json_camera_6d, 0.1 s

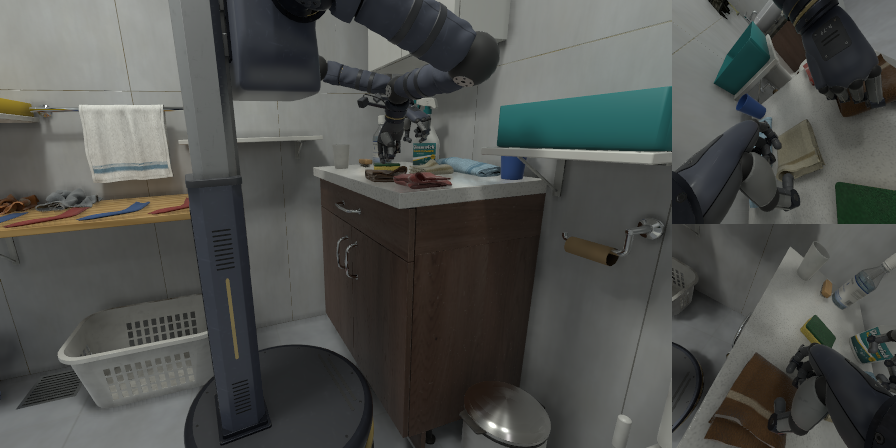R 159 -189 1046, 6 100 8, -13 -7 99, 24, tips 17 20 106, 17 75 108, 6 44 75, -10 40 66, -21 39 60. L 280 -281 1164, 13 94 30, -48 -21 85, 24, tips 17 -20 106, 16 -75 108, 6 -43 74, -10 -40 66, -22 -39 59. Base. Camera 1000, -3 -97 -26
{"right": {"position": [0.159, -0.189, 1.046], "rotation": [-0.990, 0.066, -0.125, -0.130, -0.071, 0.989], "gripper": 0.024, "thumb": [0.017, 0.020, 0.106], "index": [0.017, 0.075, 0.108], "middle": [0.006, 0.044, 0.075], "ring": [-0.010, 0.040, 0.066], "little": [-0.021, 0.039, 0.060]}, "left": {"position": [0.280, -0.281, 1.164], "rotation": [-0.870, 0.252, -0.424, -0.477, -0.211, 0.853], "gripper": 0.024, "thumb": [0.017, -0.020, 0.106], "index": [0.016, -0.075, 0.108], "middle": [0.006, -0.043, 0.074], "ring": [-0.010, -0.040, 0.066], "little": [-0.022, -0.039, 0.059]}, "base": [0.000, 0.000, 0.000]}

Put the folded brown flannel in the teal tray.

{"right": {"position": [0.156, -0.178, 1.060], "rotation": [-0.989, 0.066, -0.136, -0.140, -0.063, 0.988], "gripper": 0.024, "thumb": [0.017, 0.019, 0.106], "index": [0.017, 0.075, 0.108], "middle": [0.007, 0.044, 0.075], "ring": [-0.010, 0.040, 0.066], "little": [-0.021, 0.039, 0.059]}, "left": {"position": [0.280, -0.281, 1.163], "rotation": [-0.870, 0.252, -0.424, -0.477, -0.211, 0.853], "gripper": 0.025, "thumb": [0.017, -0.020, 0.107], "index": [0.016, -0.075, 0.108], "middle": [0.006, -0.043, 0.075], "ring": [-0.010, -0.040, 0.066], "little": [-0.021, -0.039, 0.059]}, "base": [0.000, 0.000, 0.000]}
